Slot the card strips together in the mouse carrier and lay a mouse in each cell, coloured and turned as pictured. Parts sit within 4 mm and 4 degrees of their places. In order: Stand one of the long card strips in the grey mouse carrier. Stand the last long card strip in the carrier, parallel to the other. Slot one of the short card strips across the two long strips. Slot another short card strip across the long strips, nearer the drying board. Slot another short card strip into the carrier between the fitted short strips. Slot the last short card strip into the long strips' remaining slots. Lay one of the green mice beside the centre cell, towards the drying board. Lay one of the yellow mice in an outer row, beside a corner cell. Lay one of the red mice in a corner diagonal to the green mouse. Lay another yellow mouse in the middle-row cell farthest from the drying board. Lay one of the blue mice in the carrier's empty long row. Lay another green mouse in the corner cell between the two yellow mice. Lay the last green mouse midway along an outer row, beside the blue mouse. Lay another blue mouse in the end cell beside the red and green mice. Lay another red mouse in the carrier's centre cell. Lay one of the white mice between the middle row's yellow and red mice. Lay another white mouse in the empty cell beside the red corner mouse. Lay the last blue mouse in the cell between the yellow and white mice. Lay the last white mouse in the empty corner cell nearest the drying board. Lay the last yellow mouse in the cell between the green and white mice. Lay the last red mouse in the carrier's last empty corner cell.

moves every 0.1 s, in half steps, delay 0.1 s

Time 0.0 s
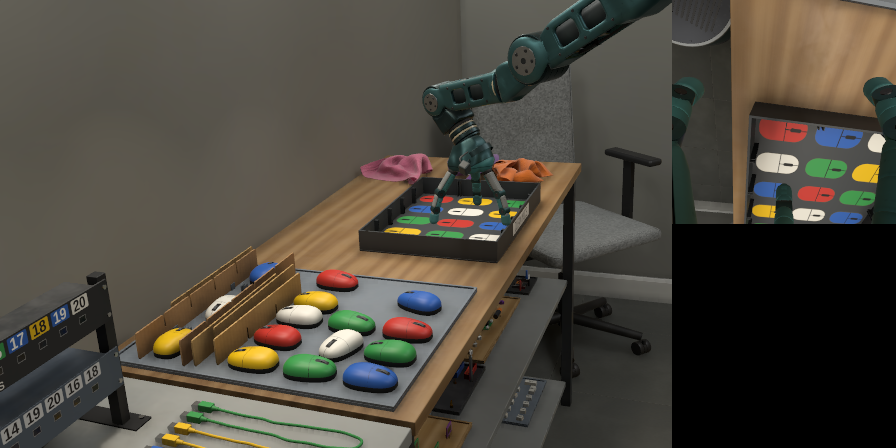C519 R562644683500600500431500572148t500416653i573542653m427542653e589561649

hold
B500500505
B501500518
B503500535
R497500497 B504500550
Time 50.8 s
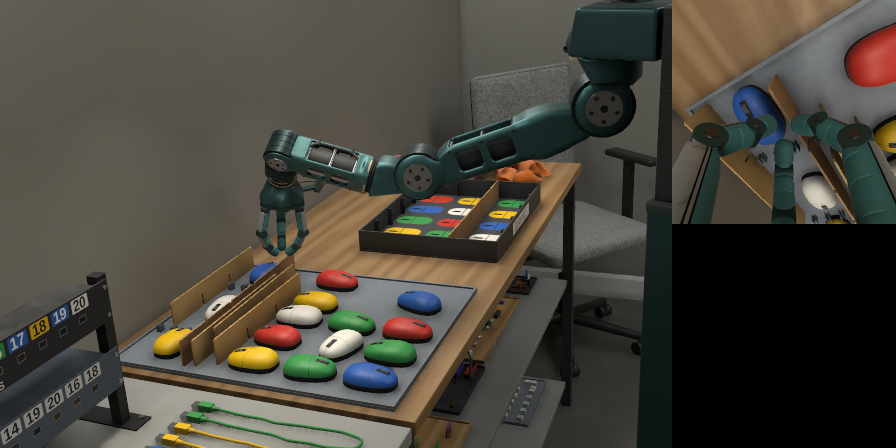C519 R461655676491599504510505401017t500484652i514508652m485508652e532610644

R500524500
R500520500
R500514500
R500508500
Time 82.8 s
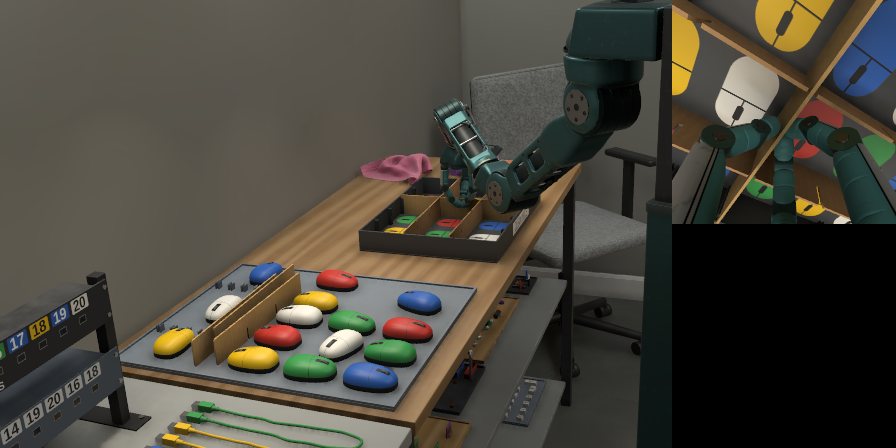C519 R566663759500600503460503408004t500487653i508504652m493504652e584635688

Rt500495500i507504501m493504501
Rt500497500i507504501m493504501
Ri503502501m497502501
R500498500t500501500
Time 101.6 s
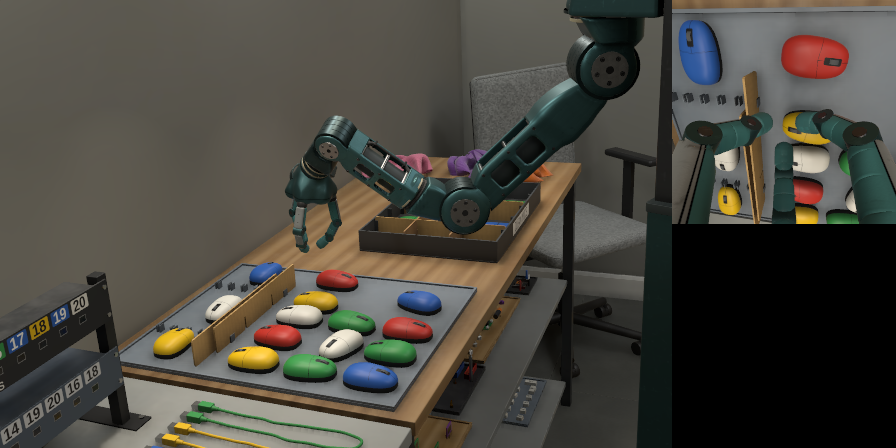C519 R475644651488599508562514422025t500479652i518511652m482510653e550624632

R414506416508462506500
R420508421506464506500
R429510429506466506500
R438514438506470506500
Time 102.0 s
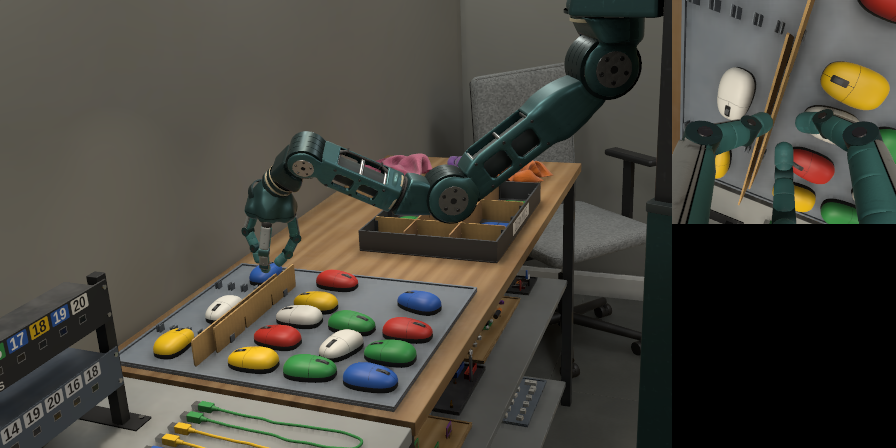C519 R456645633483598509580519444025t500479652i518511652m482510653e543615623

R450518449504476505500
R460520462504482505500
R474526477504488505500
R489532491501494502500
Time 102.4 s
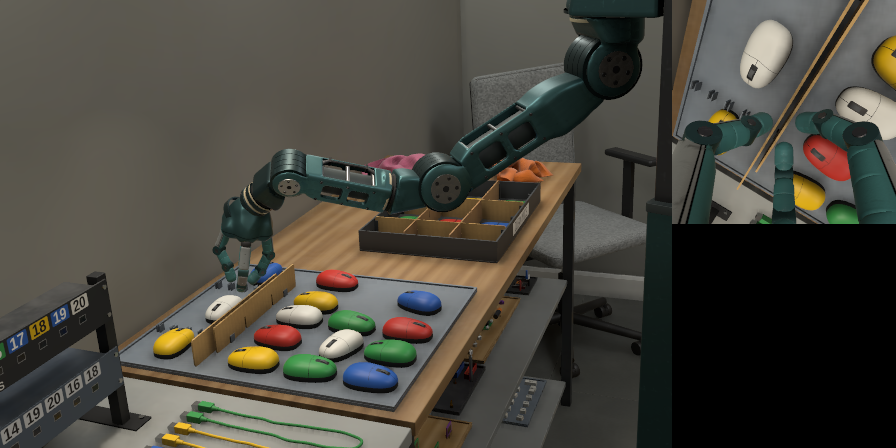C519 R446649622479597510588524459025t500479652i518511652m482510653e539608618

R497526499
hold
hold
hold
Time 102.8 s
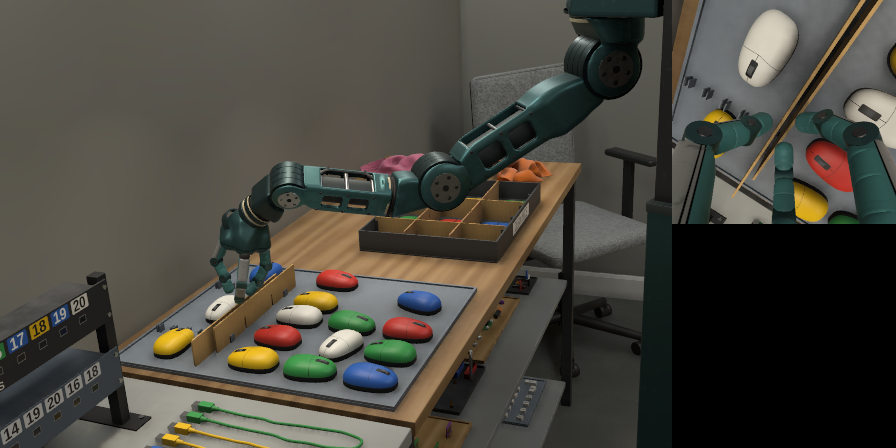C519 R445653621478597510589524460025t500479652i518511652m482510653e538607618

R501500502
hold
hold
R501500502
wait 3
R500506500501500502500
R499516498
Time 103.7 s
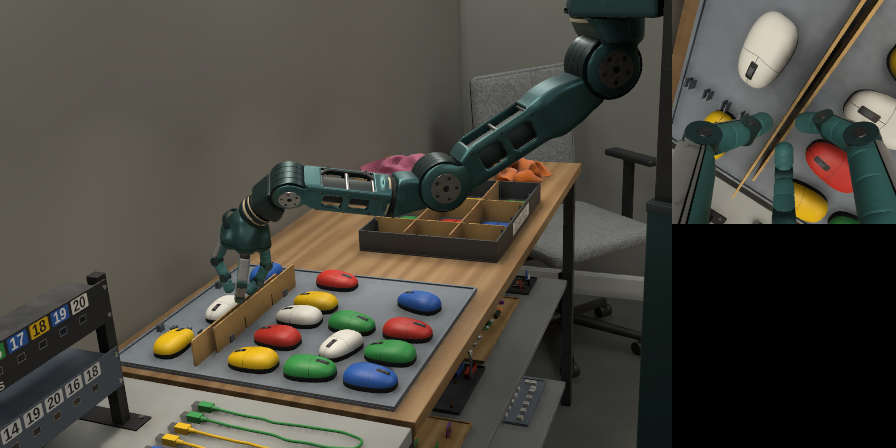C519 R445654622478597510589524460025t500479652i518511652m482510653e538607618

R499524498
R500526500
R501526502
R503532501
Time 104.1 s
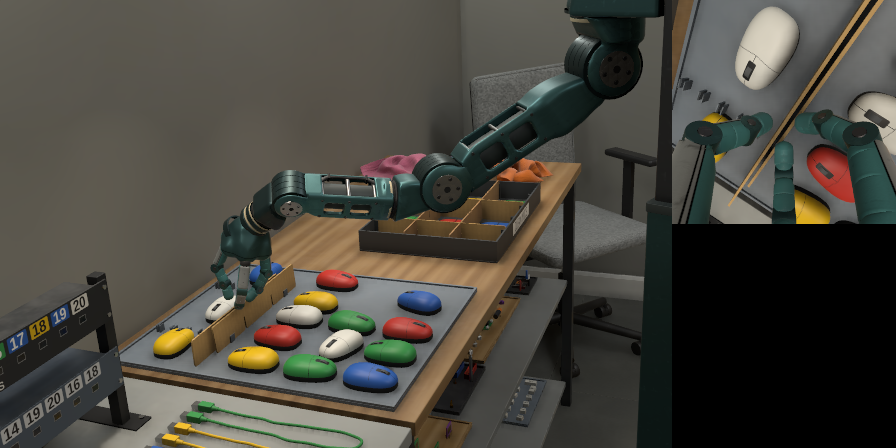C519 R445657621476597510588525460024t500479652i517510651m483510652e539608618

R503536501m498501501
R501538502i502501502m497502502
R503538501i502501503
R506538500
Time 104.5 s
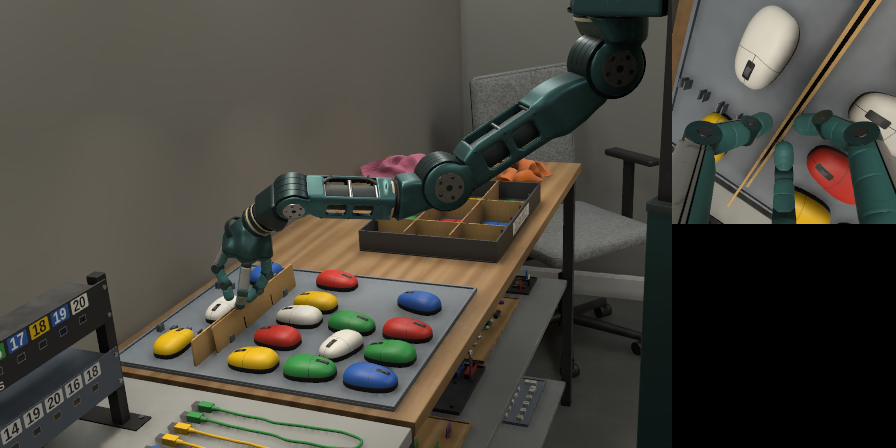C519 R445657621475596510588527460023t500479652i517510650m484509651e539608618

R506538500i503502504m496502503
R506536500
R505534496m498501501
Ri509505506m501500499
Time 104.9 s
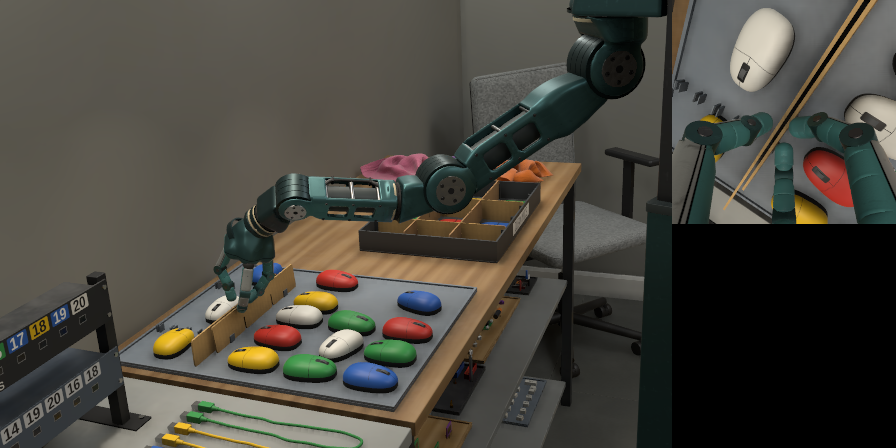C519 R446658622476596511588526460022t500479652i512507649m481511653e539609618

Ri511506507
Ri513507508
R501528496i514508508
R497506497i515509509
R494484500i516509508
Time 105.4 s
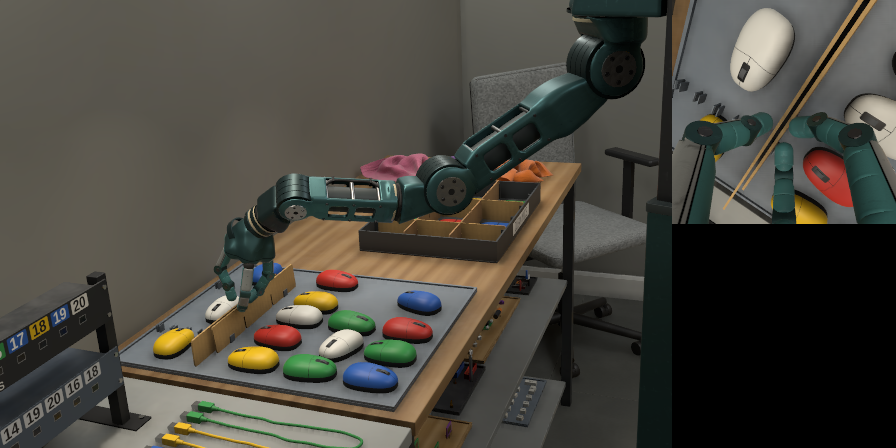C519 R446658621476596511588526460022t500479652i513508650m482511652e540609618

R494478502i515509507
R498474501i498499498
R503484501i492496496
Ri491495495
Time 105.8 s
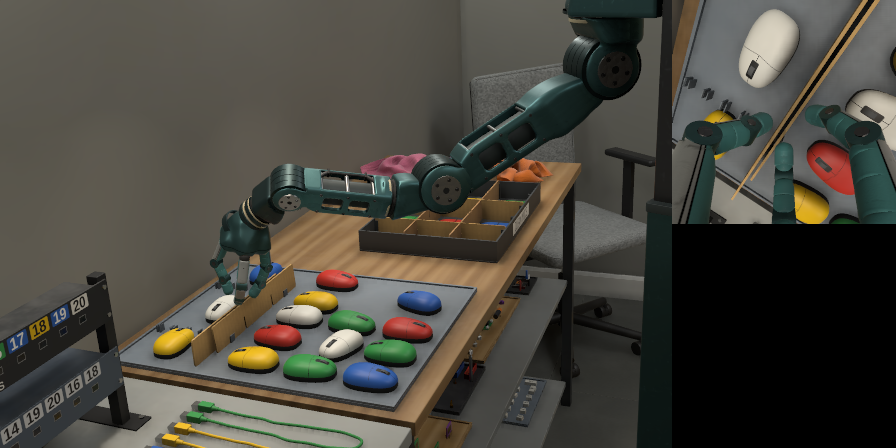C519 R445653621477597510588525460029t500479652i523513655m482511652e539608618

hold
hold
R500500500
R502498499501500502500
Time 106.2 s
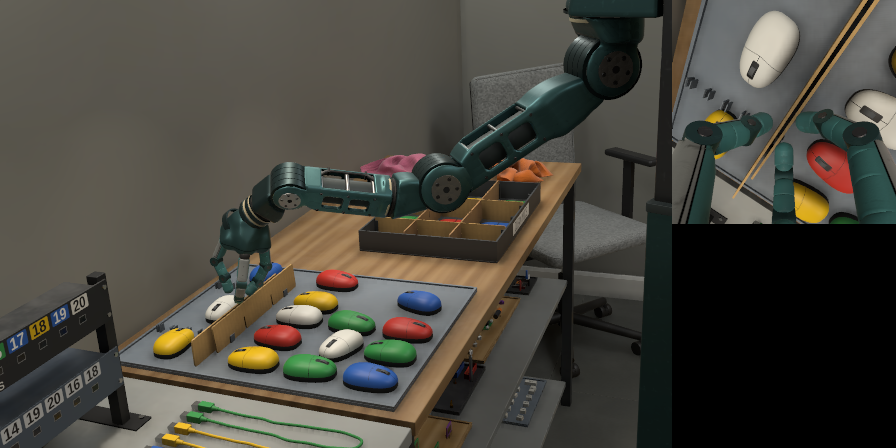C519 R445654621477597510588525460026t500479652i519511652m482511652e539608618

R502500499504500507500
R502502499507500515500
R504504499508500518500
R502502499508500518500
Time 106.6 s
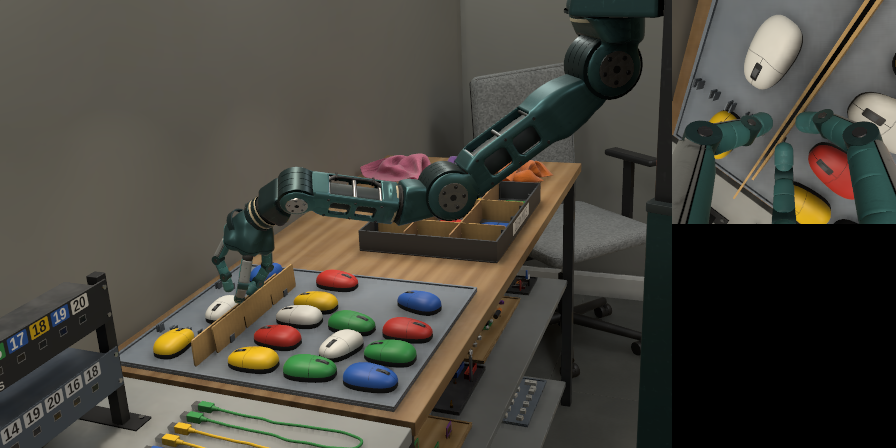C519 R445654621470595513586532461026t500479652i518511652m482511652e541611617

R502500499506500511500
R502500499501500504500
hold
hold
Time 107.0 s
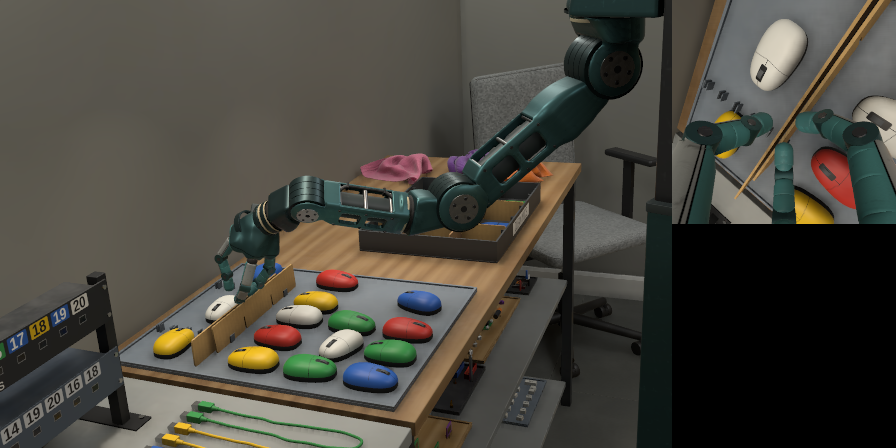C519 R445653621464592516584540462026t500479652i518511652m482511652e545617617

hold
R498510501
R499522503
R499528503
R500530500
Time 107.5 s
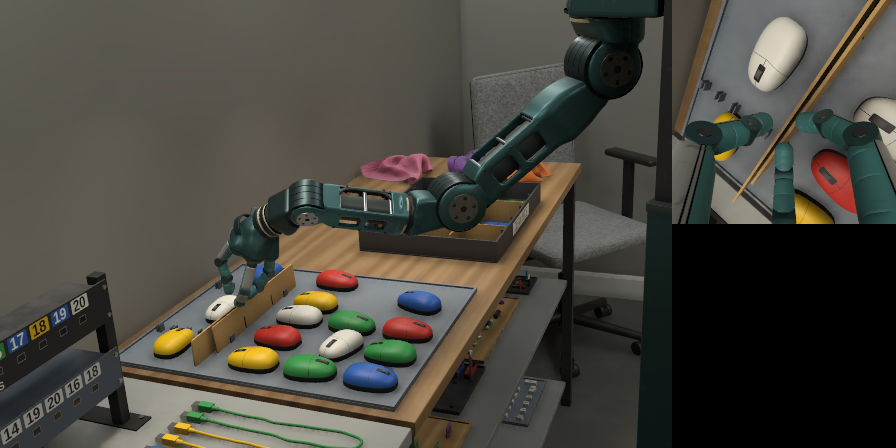C519 R445656621464592516584539462026t500479652i518511652m482511652e545617617

R500534500
R500540500m500500501
R498542501i501501502
R499542503i502501503m498501503
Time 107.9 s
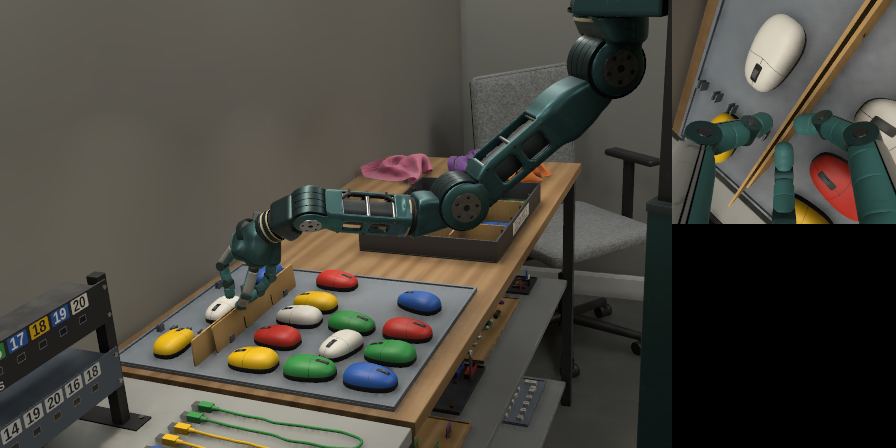C519 R445657621462591516583541463022t500479652i516509650m484509650e545617617

R501542504i503502504m496502504
R503540503i505503504m495503504
R507540502i506504505m493504505
R502516499i502501501m497502501
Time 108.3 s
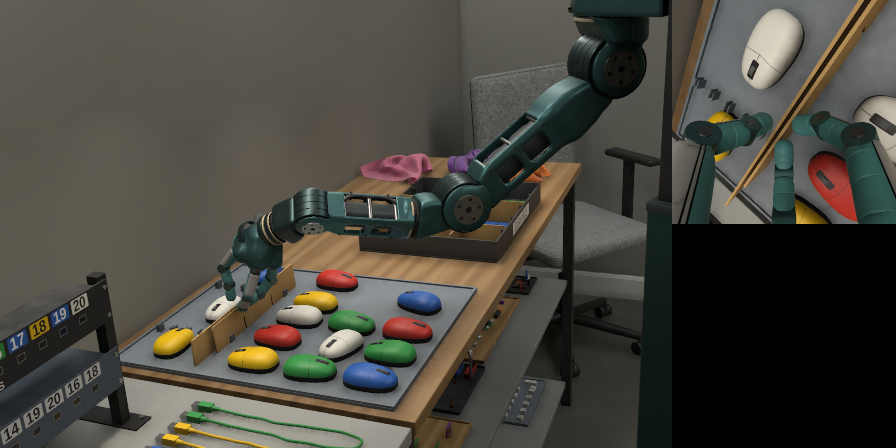C519 R447661621463592516584540462023t500479652i517510652m484509652e546618617

Ri499500499m500500499
hold
Rm501499499
hold
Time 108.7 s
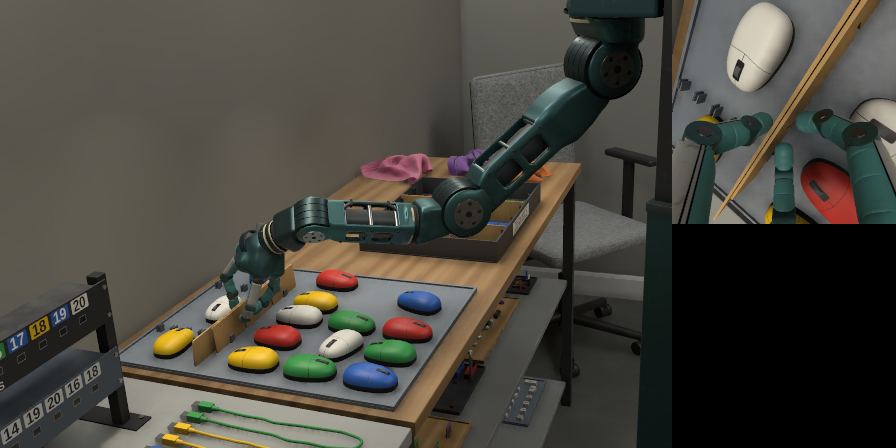C519 R447663621464592516584539462026t500479652i518511653m481511653e547619617

hold
hold
R502498499
hold
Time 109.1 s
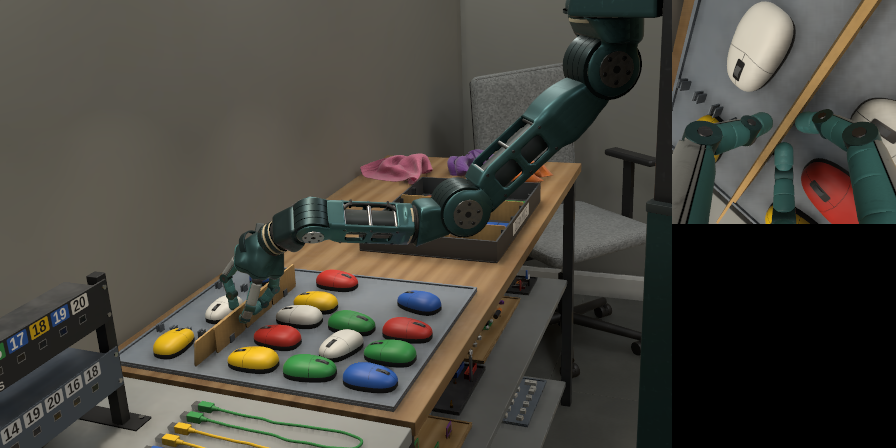C519 R447663621464592516584539462026t500479652i518511653m482511653e547619617

R499500498
hold
hold
hold
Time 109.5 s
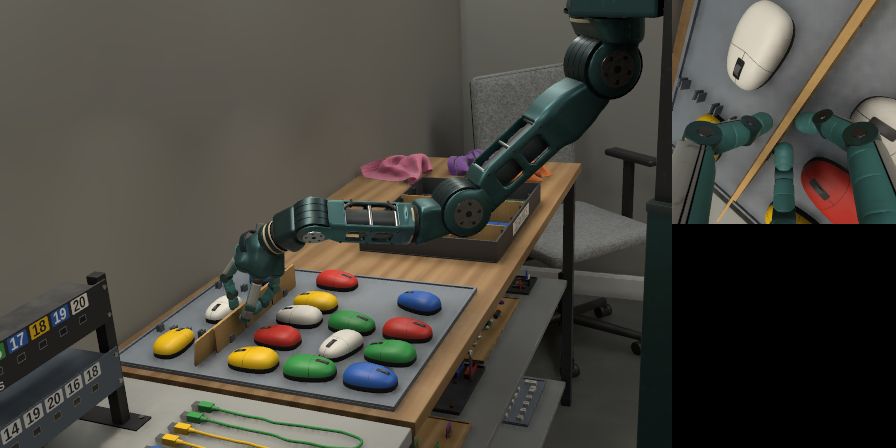C519 R447663620464592516584539462026t500479652i518511653m482511653e547619617

Rt500504500i496497500m504497500
hold
Rt500504500i495497500m504497500
Rt500504500i495497500m505497500
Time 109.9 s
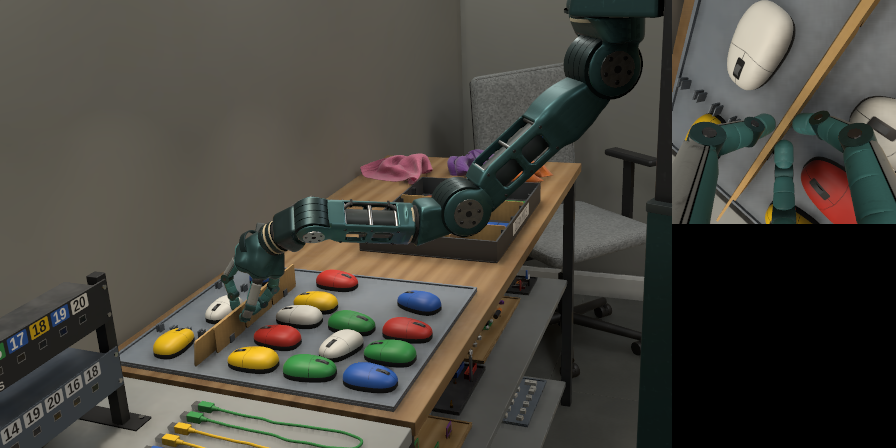C519 R447663620464592516584539462018t500483652i515508653m485508653e547619617

Rt500504500i495497500m505497500
Rt500499500i495497500m505497500
Rt500499500i493496499m506496499
Ri493496499m507496499
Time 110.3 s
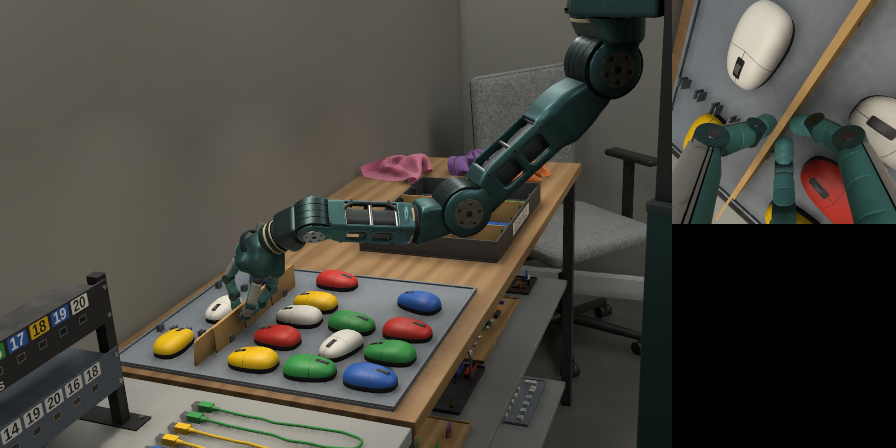C519 R447663620464592516584539462014t500482653i512507654m488507654e547619617

Rt500501499i493496498m507496498
Rt500503499i496498498m503498498
Rt500509496i490494494m509495494
Rt500517492i482490487m517490488
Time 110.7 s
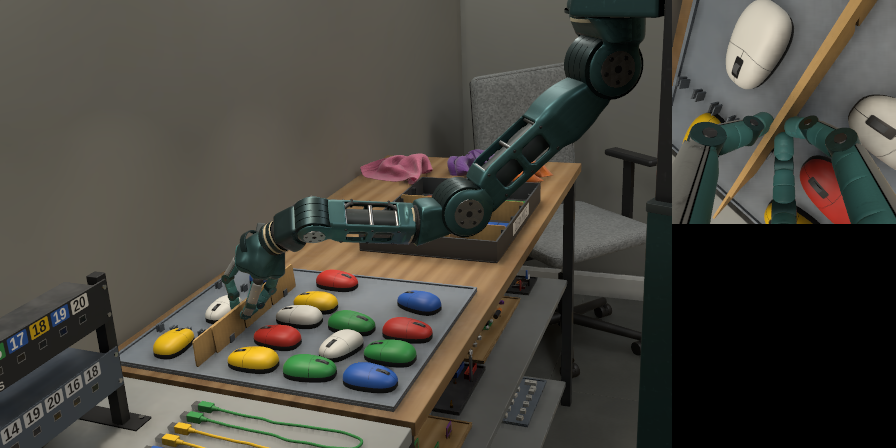C519 R447663620464592516584539462009t500480654i508505653m492505653e547619617

Rt500524487i475486480m524486481
Rt500524487i475486480m524486481
Rm523487481
Ri476486480
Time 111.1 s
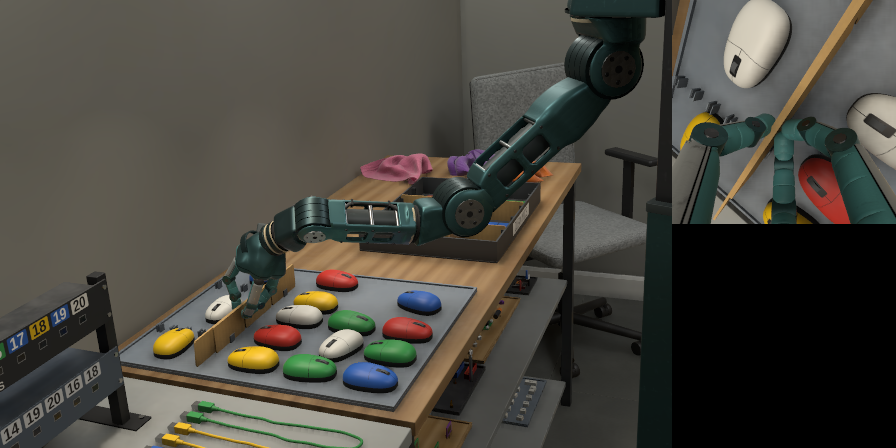C519 R447663620465592515584538462004t500482653i506503652m494503651e547619616

hold
Ri477487481m522487482
hold
Ri478487481m521488482
hold
hold
R495498504i479488481m520488482
hold
Ri480488482m519489483
Ri481489483
Ri481489484m518490485
Ri482489484m517490485
Ri482490485
Ri483490485m516491486
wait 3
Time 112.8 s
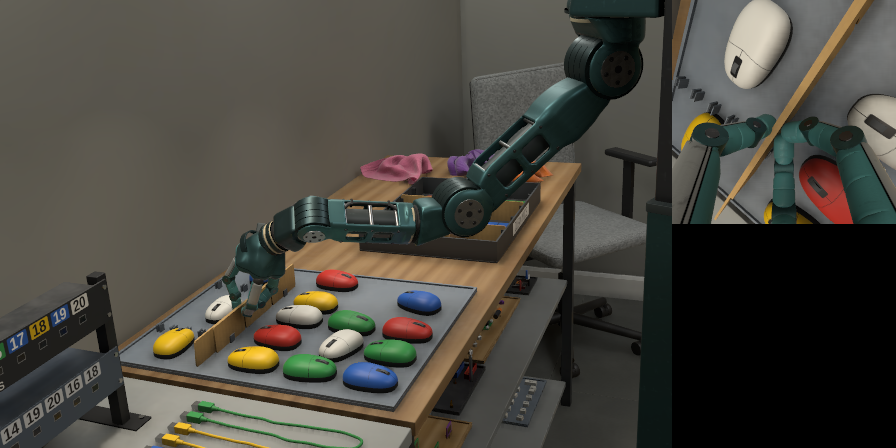C519 R447663620465592516584539462003t500483652i506503647m495503646e547619617

Ri483490487
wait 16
R497496503
R497488503
R496474501
R496456501
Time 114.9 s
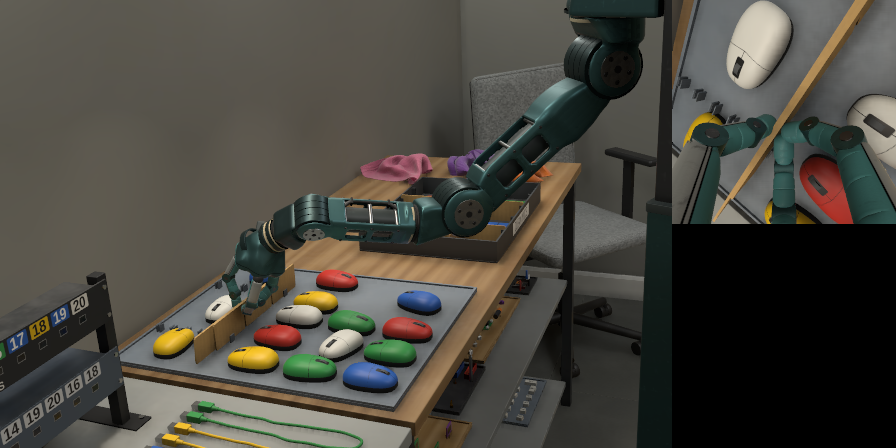C519 R447661620465592516584539462003t500483652i506503647m495503646e547619617

R496438501
R498426501
R499438498i481489486m516491488
R501470497m518490488
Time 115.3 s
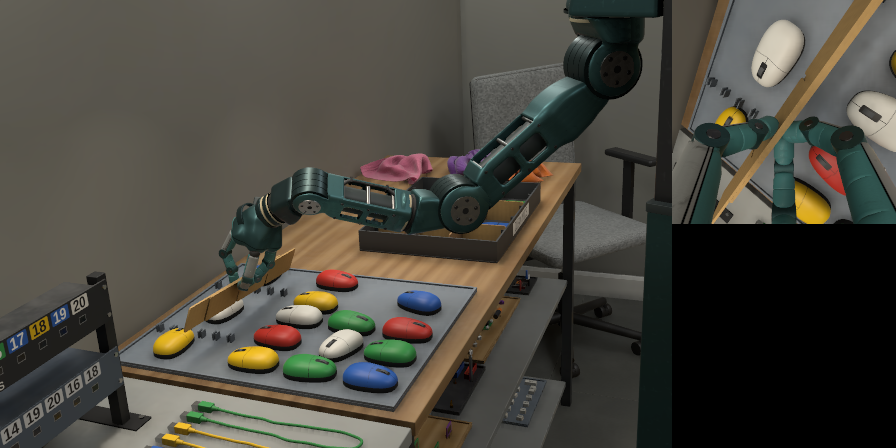C519 R447648621464592516584539462001t500486651i506503647m495503646e546617617

Ri480488486
R498498501m519489488
Ri479488486m520489487
Ri478488485
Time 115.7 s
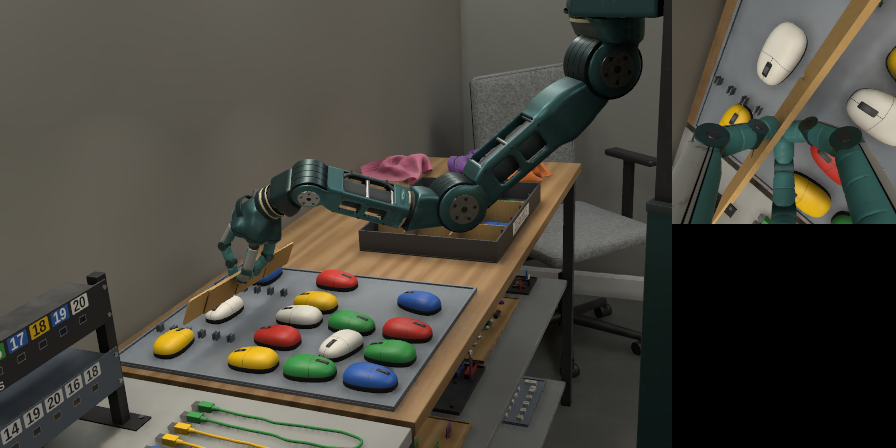C519 R447646620464592516584539462001t500486651i506503648m495503648e545617616

Rm521488486
Ri478487484
R500498500
R500492500t500519489i477487483
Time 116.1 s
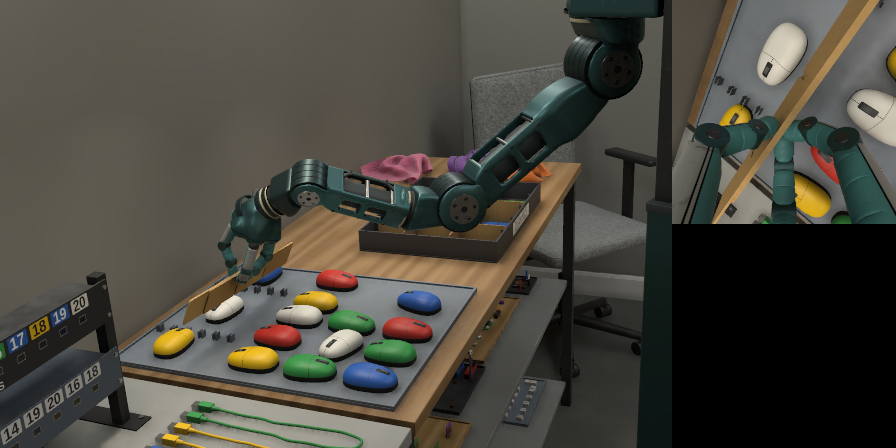C519 R447646620464592516584539462001t500486651i506503650m495503649e545617616

R506486506499502498500m521488484
R517484520499508496500
R528484535498514494500i476486483m522487484
R539486548494518496500
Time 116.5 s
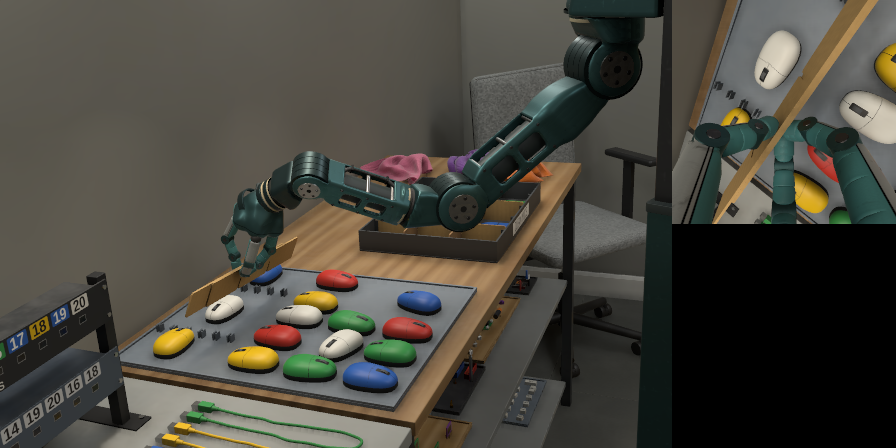C519 R449643623466593517583538459001t500486651i506503650m495503649e545617617

R549488560492520494500
R556490570489524493500
R563490576487528494500i476486481
R569490583487530494500
